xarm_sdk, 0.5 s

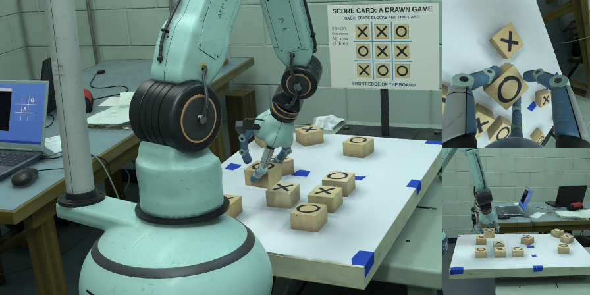R 334 98 108, 1 55 -84, 81 48 33, 52, tips 0 -39 147, 19 11 143, -35 22 147. Base. Camera -882 -836 657, 73 61 -31, 62 -78 -10
arm.set_servo_cartesian([333.6, 98.2, 108.4, 158.7, -26.0, 130.4])
arm.set_gripper_position(313)
arm.move_thumb(0.0, -39.0, 146.9)
arm.move_index(19.2, 10.9, 143.2)
arm.move_middle(-35.4, 21.8, 147.0)
base.move(0.0, 0.0, 0.0)

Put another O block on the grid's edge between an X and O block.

arm.set_servo_cartesian([292.1, 70.9, 88.3, 159.1, -26.3, 135.1])
arm.set_gripper_position(223)
arm.move_thumb(0.0, -25.6, 143.7)
arm.move_index(19.1, 10.8, 143.3)
arm.move_middle(-23.7, 4.8, 142.6)
base.move(-0.2, -0.1, 0.0)
